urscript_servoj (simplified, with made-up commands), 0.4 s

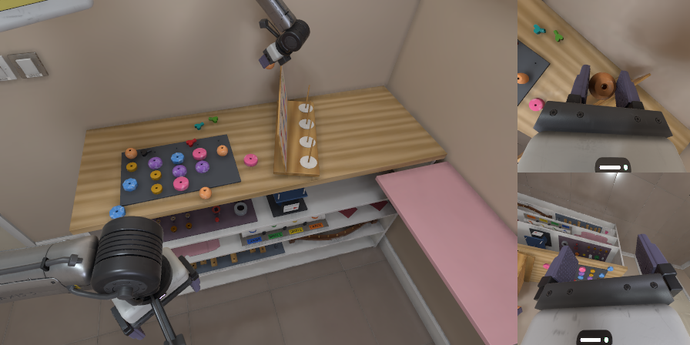R joints 43 14 -63 82 44 -93 55, 507 -44 1175, 0 0 -100, 0 -100 0, 94. L joints -49 62 10 72 65 -83 -19, -5 701 1115, -67 -3 -74, -4 100 0, 42. Torso joints 756. Base. Camera 716 -39 1679, -46 45 -76, 69 73 1
right: servoj([0.7528, 0.2469, -1.0993, 1.4336, 0.7623, -1.6224, 0.9667])
right: rq_move(0)
left: servoj([-0.8638, 1.0847, 0.1717, 1.2545, 1.1301, -1.4545, -0.3314])
left: rq_move(142)
set_torso([0.756])
set_base([0.000, 0.000, 0.0000])

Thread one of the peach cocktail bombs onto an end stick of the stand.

right: servoj([0.7528, 0.2472, -1.0996, 1.4334, 0.7627, -1.6239, 0.9667])
left: servoj([-0.8638, 1.0843, 0.1717, 1.2548, 1.1308, -1.4554, -0.3314])
left: rq_move(150)
set_base([0.051, 0.094, -0.0004])
